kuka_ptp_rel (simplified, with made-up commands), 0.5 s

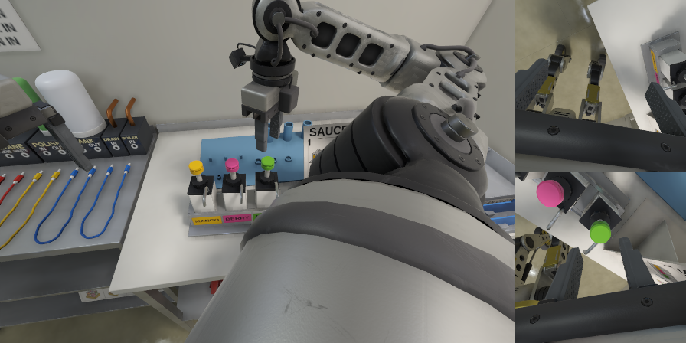R joints 114 107 -93 137 -80 108 35, 232 -388 272, 1 0 -100, -6 -100 0, 42. L joints 117 -1 -98 80 -62 87 -103, 396 -78 335, 0 0 -100, 0 -100 0, 110. Torso joints 461. Base. Head -61 46. Camera 80 -70 535, 34 -61 -72, -87 -49 0

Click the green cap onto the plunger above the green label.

R: PTP_REL {A1 -2.28, A2 -1.89, A3 6.85, A4 -1.48, A5 4.10, A6 2.68, A7 1.11}
